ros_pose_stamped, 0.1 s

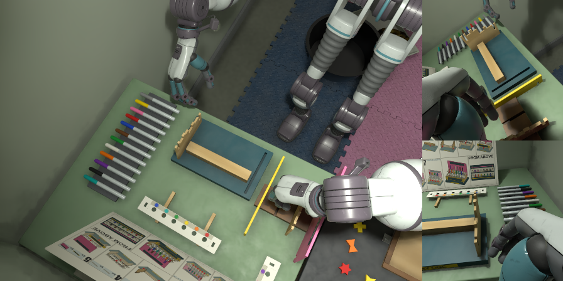R 473 -318 79, 1 54 -84, 97 -22 -13, 50, tips 22 23 153, 30 93 155, 6 93 154. L 625 91 153, -2 25 -97, -11 96 25, 34, tips 21 -31 153, 30 -85 155, 6 -85 155. Camera 927 46 1147, -30 -22 -93, -57 82 -1
right_pose: {position: {x: 0.4727, y: -0.3181, z: 0.0795}, orientation: {x: -0.762, y: -0.583, z: -0.177, w: 0.221}}
right_gripper: {position: 0.0500}
right_thumb: {thumb_x: 0.0217, thumb_y: 0.0226, thumb_z: 0.1531}
right_index: {index_x: 0.0300, index_y: 0.0930, index_z: 0.1546}
right_middle: {middle_x: 0.0058, middle_y: 0.0930, middle_z: 0.1545}
left_pose: {position: {x: 0.6254, y: 0.0915, z: 0.1525}, orientation: {x: 0.056, y: -0.990, z: -0.128, w: 0.004}}
left_gripper: {position: 0.0343}
left_thumb: {thumb_x: 0.0214, thumb_y: -0.0306, thumb_z: 0.1531}
left_index: {index_x: 0.0298, index_y: -0.0855, index_z: 0.1547}
left_middle: {middle_x: 0.0063, middle_y: -0.0851, middle_z: 0.1546}

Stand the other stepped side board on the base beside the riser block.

right_pose: {position: {x: 0.4727, y: -0.3184, z: 0.0792}, orientation: {x: -0.762, y: -0.583, z: -0.176, w: 0.221}}
right_gripper: {position: 0.0502}
right_thumb: {thumb_x: 0.0218, thumb_y: 0.0230, thumb_z: 0.1533}
left_pose: {position: {x: 0.6266, y: 0.1025, z: 0.1315}, orientation: {x: 0.055, y: -0.990, z: -0.128, w: 0.005}}
left_gripper: {position: 0.0345}
left_thumb: {thumb_x: 0.0215, thumb_y: -0.0307, thumb_z: 0.1532}
left_index: {index_x: 0.0298, index_y: -0.0856, index_z: 0.1546}
